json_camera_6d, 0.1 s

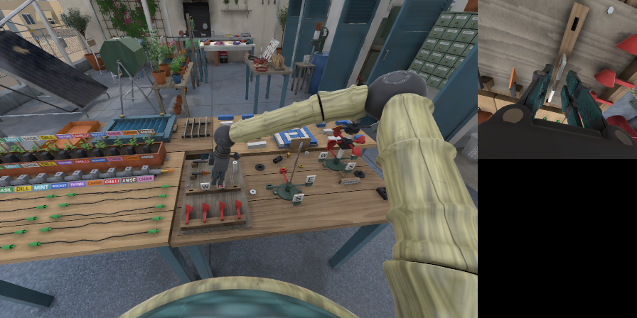R -98 89 788, -21 74 63, 12 66 -74, 26. Base. Camera 677, 0 -75 -66
{"arm": {"position": [-0.098, 0.089, 0.788], "rotation": [0.970, 0.076, 0.230, 0.123, 0.663, -0.738], "gripper": 0.026}, "base": [0.000, 0.000, 0.000]}

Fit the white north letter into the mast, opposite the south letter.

{"arm": {"position": [-0.098, 0.104, 0.801], "rotation": [0.970, 0.078, 0.231, 0.122, 0.664, -0.737], "gripper": 0.026}, "base": [0.000, 0.000, 0.000]}
